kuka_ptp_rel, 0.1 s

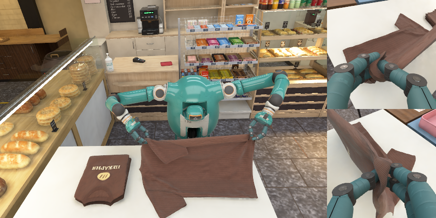R joints 31 86 -4 108 119 -62 58, 460 -290 1125, 42 67 -62, 85 -53 0, 0, tips 0 -7 146, 12 5 148, -12 2 146. L joints 43 109 -30 119 -50 42 -100, 436 287 1124, 49 -56 -67, -57 -78 24, 0, tips 0 1 145, 12 -10 150, -12 -13 143. Torso joints 486. Base. Camera 1369 -116 1910, -84 -6 -54, -4 100 -5

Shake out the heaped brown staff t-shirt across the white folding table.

R: PTP_REL {A1 0.69, A2 -0.25, A3 -0.72, A4 -0.39, A5 -0.18, A6 -1.02, A7 -0.57}
L: PTP_REL {A1 0.02, A2 0.34, A3 -0.07, A4 0.95, A5 -1.37, A6 0.24, A7 5.00}
